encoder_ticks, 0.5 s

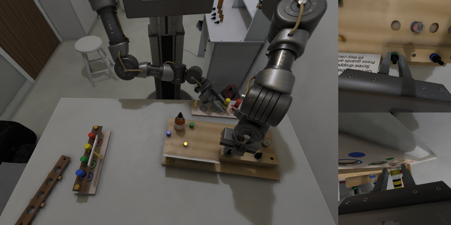R joints 27 -4 -91 82 22 -43 32, 406 228 33, 57 63 -53, -75 67 0, 34. L joints 82 8 -111 48 -68 8 110, 639 174 84, 0 0 -100, 40 92 0, 20. Torso joints 789. Base. Camera 819 -66 666, -54 4 -84, 10 100 -1
2358,2008,1015,2984,2293,1560,2414,34,2980,2136,789,2593,1273,2139,3296,20,789,0,0,2048

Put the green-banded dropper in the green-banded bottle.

2382,2039,1004,3134,2334,1442,2376,34,3030,2184,815,2676,1230,2138,3370,0,789,0,0,2048
